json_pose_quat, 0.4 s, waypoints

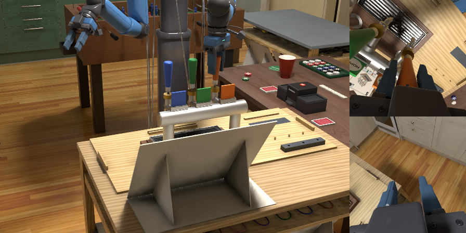R 392 -478 343, 63 -44 -64, -58 -82 0, 42. L 653 21 313, 0 0 -100, -67 74 0, 38. Base. Camera 2181 -390 838, -90 16 -41, 17 99 1
{"right": {"position": [0.392, -0.478, 0.343], "rotation": [0.126, 0.864, -0.275, 0.403], "gripper": 0.042}, "left": {"position": [0.653, 0.021, 0.313], "rotation": [0.001, -0.359, 0.934, -0.001], "gripper": 0.038}, "base": [0.000, 0.000, 0.000]}

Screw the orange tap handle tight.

{"left": {"position": [0.653, 0.020, 0.313], "rotation": [0.002, -0.714, 0.700, -0.001]}}
